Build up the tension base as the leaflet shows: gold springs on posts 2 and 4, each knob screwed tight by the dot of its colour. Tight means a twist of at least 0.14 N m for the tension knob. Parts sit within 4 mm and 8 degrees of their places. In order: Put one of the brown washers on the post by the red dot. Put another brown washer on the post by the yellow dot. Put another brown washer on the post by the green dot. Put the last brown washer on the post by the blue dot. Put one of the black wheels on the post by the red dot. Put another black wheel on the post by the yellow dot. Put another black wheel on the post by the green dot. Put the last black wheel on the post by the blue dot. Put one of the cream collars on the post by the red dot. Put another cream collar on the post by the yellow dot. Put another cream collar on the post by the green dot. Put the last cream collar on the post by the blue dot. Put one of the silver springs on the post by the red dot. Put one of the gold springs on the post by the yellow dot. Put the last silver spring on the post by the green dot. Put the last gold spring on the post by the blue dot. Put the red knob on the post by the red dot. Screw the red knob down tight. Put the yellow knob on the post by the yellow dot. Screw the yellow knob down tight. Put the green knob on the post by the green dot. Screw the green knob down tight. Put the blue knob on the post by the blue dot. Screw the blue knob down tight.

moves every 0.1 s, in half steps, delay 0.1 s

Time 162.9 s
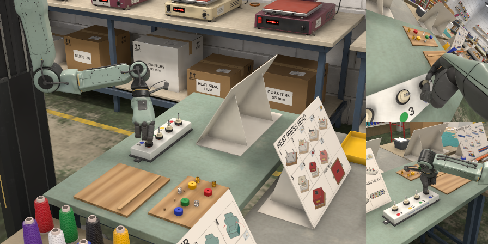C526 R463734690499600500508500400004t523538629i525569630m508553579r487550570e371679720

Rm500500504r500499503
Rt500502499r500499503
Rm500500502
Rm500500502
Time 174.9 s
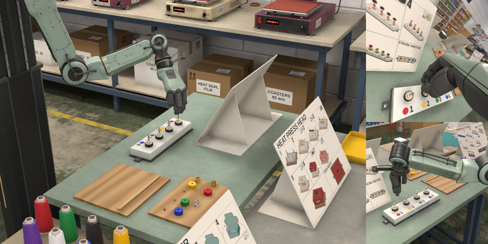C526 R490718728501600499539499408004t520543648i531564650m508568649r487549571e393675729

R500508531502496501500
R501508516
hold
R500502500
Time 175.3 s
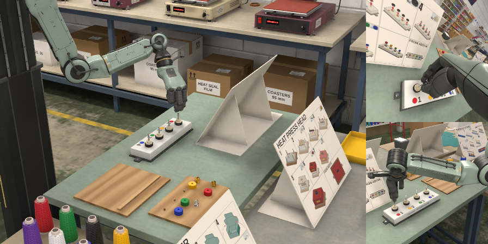C526 R490719736500600500542499409004t520543648i531564650m508568649r487549571e394675731

hold
hold
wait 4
R503504499
R505508498
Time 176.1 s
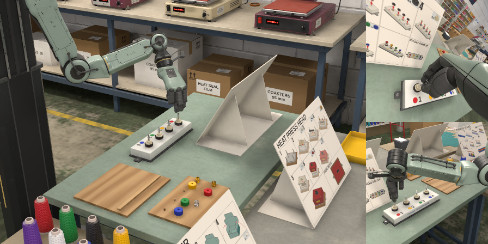C526 R490720736500600500542500409004t520543648i531564650m508568649r487549571e394675731

R504506497
R501502498
R500508500
R500514500
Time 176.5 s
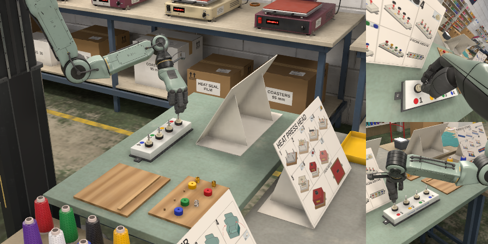C526 R491721736500600500542500409004t520543648i531564650m508568649r487549571e394675731

R500510500
Rt501505499i500498500r500501500
R500500500
hold
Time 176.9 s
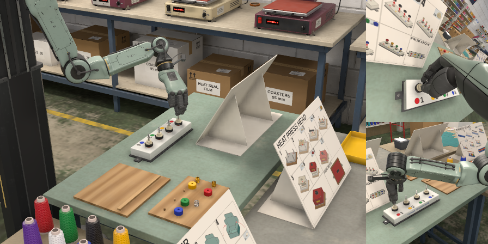C526 R491723736500600500542500409004t520543648i531565650m508568649r487550571e394675731

R500502500
R500512500t500503499
R500524500i499498499r500499501
R500524500t500502500m500498500r500499502
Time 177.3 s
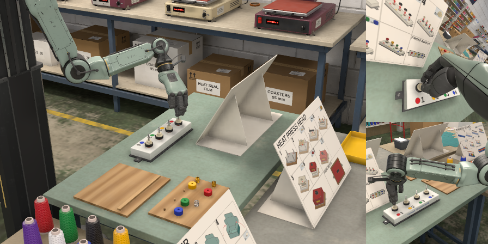C526 R491725736500600500542500409004t520543648i531564650m508568649r487550571e394675731

R498516499m500499500
R500506500i500499500r500500502
R500502500
Rr500500502
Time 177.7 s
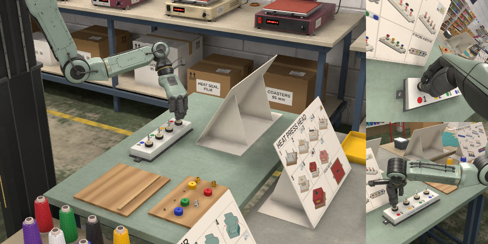C526 R491728736500600500542500409004t520543649i531565650m508568650r487549574e394675731

Rt500502499
hold
Rt500501500i500499500m500499500r500500499
Rt500500501i500501500m500501500
Rt500499500
R500500500i500502500m500502500
Rt500499500
Rt500497500i500503500m500504500
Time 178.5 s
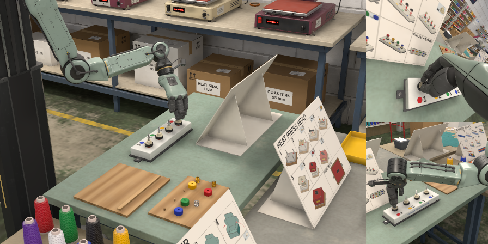C526 R491728736500600500542500409007t520541649i531566650m508569650r487549574e394675731

Rt500494500i500508500m500506500r500500502
Rt500494500i500510500m500506500r500499503
Rt500497500m500504500r500499504
hold
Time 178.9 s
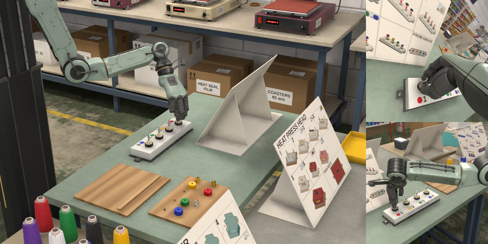C526 R491728736500600500542500409019t520536649i531573650m508575650r487549576e394675731

Rr500500502
hold
R500498500r500500501
R500496500
R500488500
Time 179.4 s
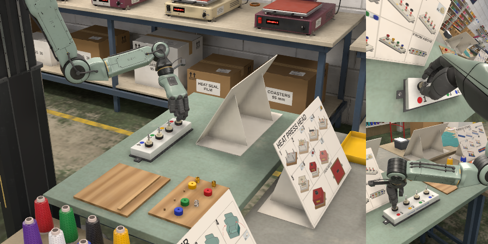C526 R491728736500600500542500409022t520535649i531577650m508577650r487548579e394675731

R500480500
R500464496
R502448488500498500500
R510442463500496500500
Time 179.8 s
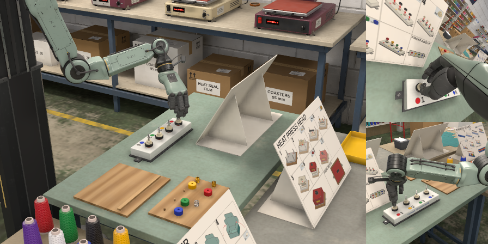C526 R491723735500600500542500409022t520535649i531577650m508577650r487548580e394675731

R517448437500492500500
R522462414500490500500
R525476400500488500500
R526490397500488500500
